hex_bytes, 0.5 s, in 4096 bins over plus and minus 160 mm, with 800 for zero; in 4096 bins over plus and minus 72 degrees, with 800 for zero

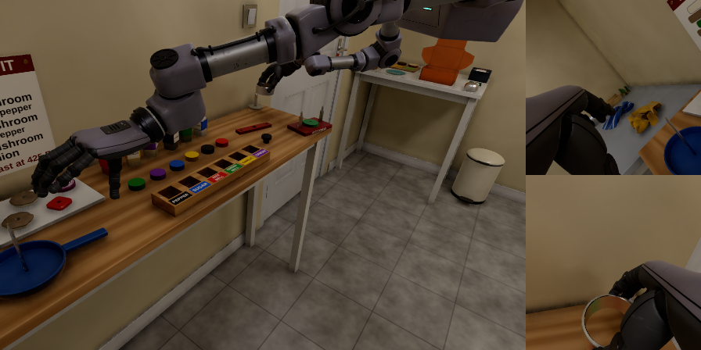R 42 380 1339, -47 86 -19, -39 0 92, 69, tips 16 8 124, 25 91 125, 5 92 125, -14 85 122, -36 85 109. L -279 323 460, -35 88 -33, 69 48 54, 96, tips 15 12 123, 26 -105 124, 5 -106 125, -16 -106 122, -40 -102 103. Base. Camera 1383, 4 51 86, 100 -8 0

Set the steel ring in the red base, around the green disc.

8008008008008008006FE8008008008008008008008008008008008008008008008008008008008008000008008008008008008008008008008008008008008008005B475E85D
